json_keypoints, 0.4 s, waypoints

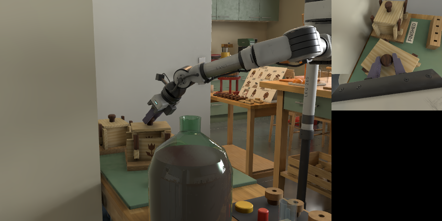R 835 -221 168, 32 -63 -71, -89 -46 1, 31. Base. Camera 1323 931 432, -43 -89 -18, -90 43 -1
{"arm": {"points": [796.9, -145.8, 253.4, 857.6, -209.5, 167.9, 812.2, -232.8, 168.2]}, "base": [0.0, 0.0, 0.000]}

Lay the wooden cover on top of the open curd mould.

{"arm": {"points": [796.3, -146.0, 245.2, 853.1, -211.7, 159.9, 816.7, -230.7, 160.2]}, "base": [-0.2, 0.0, 0.000]}
